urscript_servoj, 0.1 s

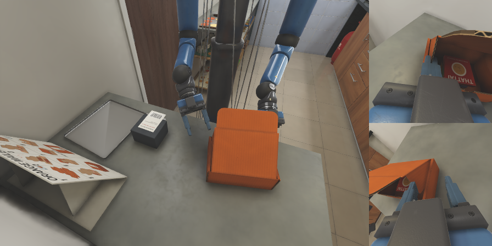R joints 2 -26 117 33 -40 -24, 448 -152 144, 79 32 -52, 23 -94 -24, 62. L joints -27 -21 101 -65 -25 73, 474 108 109, 94 -6 -35, -5 -100 4, 2. Torso joints 810. Base. Camera 854 -173 610, -68 -5 -73, -6 100 -2
servoj([0.0395, -0.4563, 2.0433, 0.5838, -0.6916, -0.4198]) # right
rq_move(88) # right
servoj([-0.4756, -0.3722, 1.7543, -1.1263, -0.4313, 1.2783]) # left
rq_move(250) # left
set_torso([0.810])
set_base([0.000, 0.000, 0.0000])

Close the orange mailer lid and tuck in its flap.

servoj([0.2016, -0.3686, 2.0102, 0.7698, -0.9650, -0.5973]) # right
rq_move(60) # right
servoj([-0.4724, -0.3718, 1.7512, -1.1408, -0.4233, 1.2954]) # left
rq_move(255) # left
set_base([0.000, 0.000, 0.0003])
